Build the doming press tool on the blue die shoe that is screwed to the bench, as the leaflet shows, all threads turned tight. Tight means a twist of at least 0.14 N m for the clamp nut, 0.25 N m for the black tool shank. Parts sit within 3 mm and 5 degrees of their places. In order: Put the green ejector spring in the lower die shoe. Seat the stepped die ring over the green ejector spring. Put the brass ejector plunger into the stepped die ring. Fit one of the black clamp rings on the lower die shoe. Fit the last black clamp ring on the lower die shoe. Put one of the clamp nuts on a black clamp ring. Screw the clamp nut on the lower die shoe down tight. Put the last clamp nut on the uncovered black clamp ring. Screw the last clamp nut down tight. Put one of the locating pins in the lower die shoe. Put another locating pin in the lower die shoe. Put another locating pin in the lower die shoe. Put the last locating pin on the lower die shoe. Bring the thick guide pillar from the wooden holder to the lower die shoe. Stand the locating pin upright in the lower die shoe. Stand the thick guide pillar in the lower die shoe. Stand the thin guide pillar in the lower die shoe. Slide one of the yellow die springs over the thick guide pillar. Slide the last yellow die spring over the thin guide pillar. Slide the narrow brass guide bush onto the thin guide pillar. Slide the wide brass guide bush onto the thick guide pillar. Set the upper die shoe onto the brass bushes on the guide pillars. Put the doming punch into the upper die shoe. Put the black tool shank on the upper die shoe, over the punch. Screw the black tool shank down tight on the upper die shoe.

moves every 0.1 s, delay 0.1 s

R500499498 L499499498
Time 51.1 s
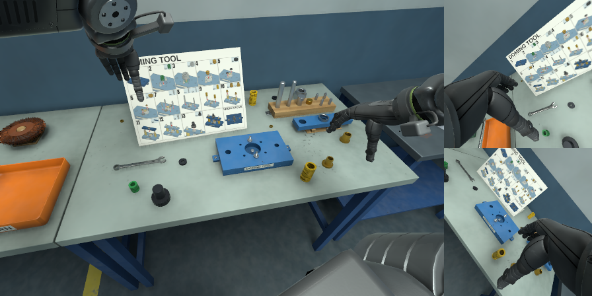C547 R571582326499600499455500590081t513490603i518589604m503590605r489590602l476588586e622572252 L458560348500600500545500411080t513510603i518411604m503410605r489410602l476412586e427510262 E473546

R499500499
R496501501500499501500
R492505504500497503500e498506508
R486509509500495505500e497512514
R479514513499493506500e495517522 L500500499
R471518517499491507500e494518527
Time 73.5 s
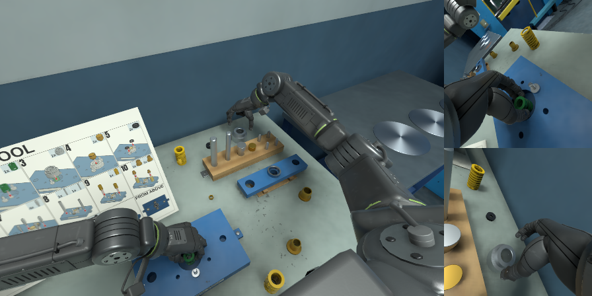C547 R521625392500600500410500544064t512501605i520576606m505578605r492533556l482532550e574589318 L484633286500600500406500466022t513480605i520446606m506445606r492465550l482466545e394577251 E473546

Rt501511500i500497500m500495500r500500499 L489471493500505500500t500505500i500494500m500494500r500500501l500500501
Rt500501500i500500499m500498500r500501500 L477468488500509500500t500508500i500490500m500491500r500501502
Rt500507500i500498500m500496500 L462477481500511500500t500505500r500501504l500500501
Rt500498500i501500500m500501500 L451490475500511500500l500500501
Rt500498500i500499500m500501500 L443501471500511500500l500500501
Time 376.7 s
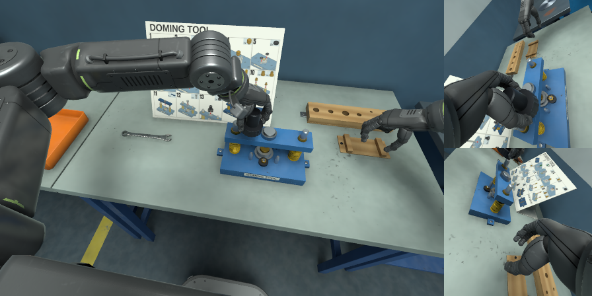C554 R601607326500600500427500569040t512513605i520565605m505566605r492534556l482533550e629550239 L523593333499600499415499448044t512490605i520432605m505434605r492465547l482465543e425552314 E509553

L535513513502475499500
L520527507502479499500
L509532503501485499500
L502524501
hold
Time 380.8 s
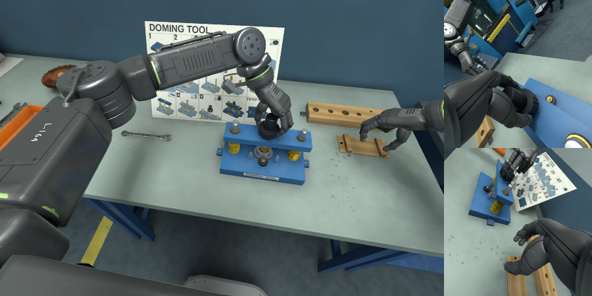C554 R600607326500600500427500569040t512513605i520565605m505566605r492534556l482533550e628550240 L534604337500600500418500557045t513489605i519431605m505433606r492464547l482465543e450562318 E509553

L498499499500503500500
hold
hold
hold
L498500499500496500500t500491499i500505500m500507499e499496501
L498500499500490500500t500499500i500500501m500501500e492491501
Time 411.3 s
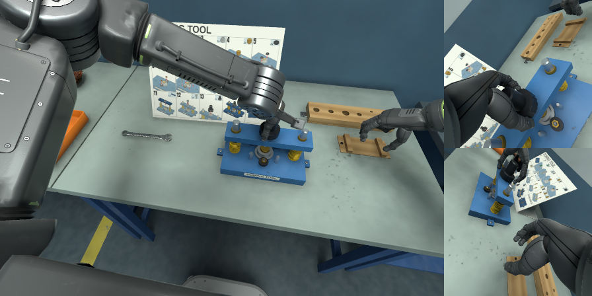C554 R600607326500600500427500569040t512513605i520565605m505566605r492534556l482533550e629550240 L535605337500600499458499409056t513495605i520426605m505426605r492466555l482467548e455530314 E509553

L499499498502459501500l500500501
Ll500500501
Lr500500499l501500502
hold
hold
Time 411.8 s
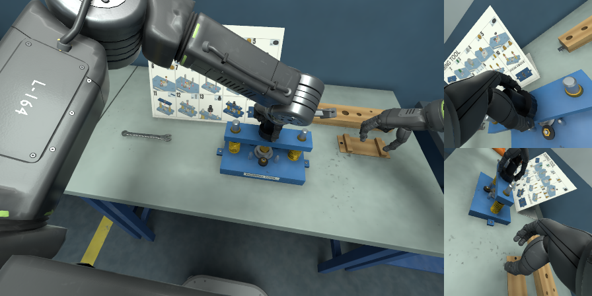C554 R600607326500600500427500569040t512513605i520565605m505566605r492534556l482533550e629550240 L535605338500600501512500401056t513495605i520426605m505426605r492466556l482467549e468528311 E509553

hold
Lr499501500
Lt500495500i500504500m500505500
L499499499
Li500504500m500505500r501500500
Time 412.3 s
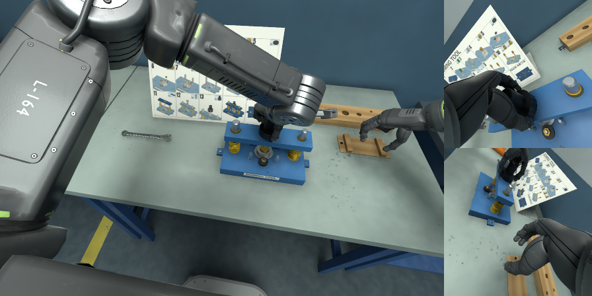C554 R600607326500600500427500569040t512513605i520565605m505566605r492534556l482533550e629550240 L535605337500600501512501401052t513493605i520428606m505429605r491467556l482467550e469528311 E509553

Lt500496500i500505500m500505500
Lt500501500m500500499
Lt499500500i500500499m500501500
Lt500493499i500502499m500504499r500500499l500500499
Lt501485499i500506500m500508499r500500498l500500498
Lt501481498i499509500m500510498r500500497
Ll501500498
L499499499500510500500t501481497i499510499m499511498r500500497l501500498
L499500499499531500500
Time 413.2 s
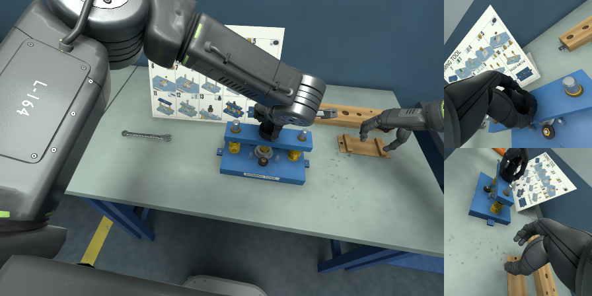C554 R600607326500600500427500569040t512513605i520565605m505566605r492534556l482533550e629550240 L535605337500600501512501401045t513490605i520433605m506432605r492466553l482467548e469528311 E509553

L499500499499551500500r500500498l500500498e455508510
L498500499499565500500
L498500499500569500500r500500498l500500498
L498500499500570499500e457508503
L498500499500569499500t498481497r500500498l500500498
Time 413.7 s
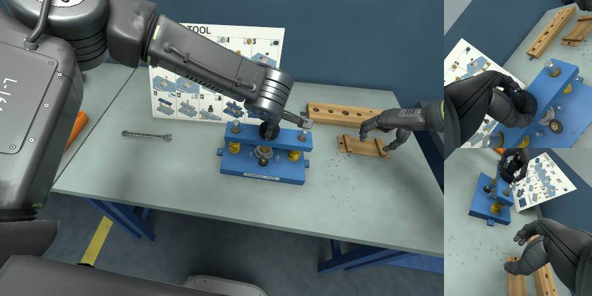C554 R600607326500600500427500569040t512513605i520565605m505566605r492534556l482533550e629550240 L535605337499600499451499413045t514490605i520433605m505432605r492467551l482467546e454530315 E509553

L498499500500565499500
L499499500500561498500
L499499501500562498500m501510498r499499498l500499499
L499499501499566498500e504560509
L499500501499570499500
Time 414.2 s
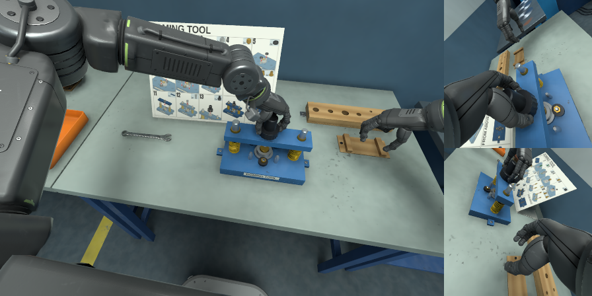C554 R600607326500600500427500569040t512513605i520565605m505566605r492534556l482533550e629550240 L534605338498600501401498484045t514490605i520433605m505432605r492466549l482467544e443539317 E509553

L499500500498571499500
L499499498498555498500
L499499498498533498500t496481497r500499499l500499500
hold
hold
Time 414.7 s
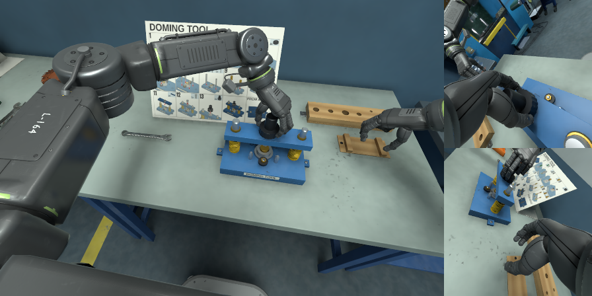C554 R600607326500600500427500569040t512513605i520565605m505566605r492534556l482533550e628550240 L534605338500600500421500562045t515490605i520433606m506432605r491466548l482466543e453555318 E509553

hold
hold
L500499499500497501500t498488499i499506500m500506499r500499500e501495500
L500499499500491501500t500498500i500501500m500501500r500499500
L499499499500473501500t500501500i500499500m500499500r500501500
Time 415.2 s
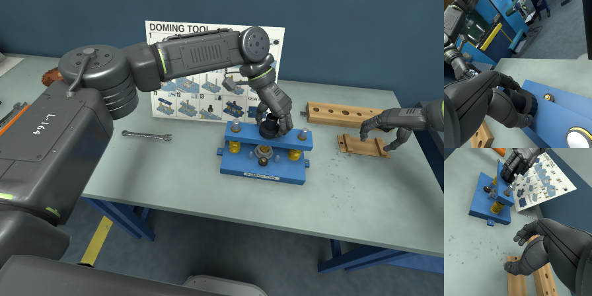C554 R600606326500600500427500569040t512513605i520565605m505566605r492534556l482533550e629550240 L534605338500600500423500564045t514490605i520433606m506432605r491465547l482465543e454555318 E509553

L499500499500453500500t500501500i500498500m500499500r500501500e466481499
L498500499500439500500t500501500i500498500m500498500
L498498498500433499500t500502500i500498500m500497500e475447493
L499497497500436498500t500504500i499496500m500496500r500500502l500501502
L499498496500440497500t499503500r500501503l500502503e510435487
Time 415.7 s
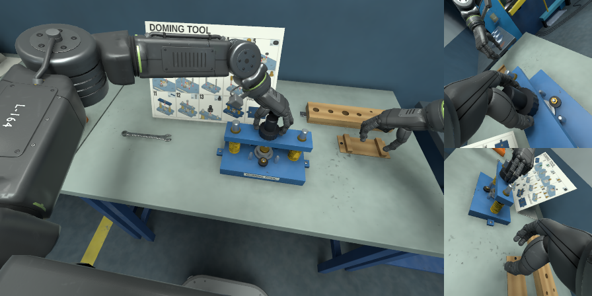C554 R600607326500600500427500569040t512513605i520565605m505566605r492534556l482533550e629550240 L534605338498600501401498510051t514493605i521429606m506429605r491465547l482465543e444546317 E509553

L499499495500442498500t499501500i499498500l501502505e514462492
L499499497500439499500r500500505e516485497
L500498499501434499500r500500504
L500497501502431498500r500500504l500500502e536499500
L501498500503429499500
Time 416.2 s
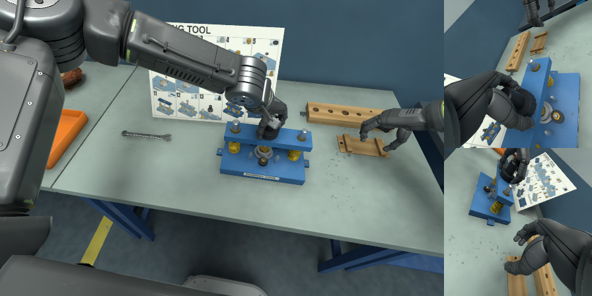C554 R600607326500600500427500569040t512513605i520565605m505566605r492534556l482533550e629550240 L534605337498600498427498432056t513495605i520426606m506426605r492466553l482467548e448531315 E509553

L501498500502429500500e556494493
L500498499502439500500e555493490
L499498498502460501500
L498498498501480501500
hold
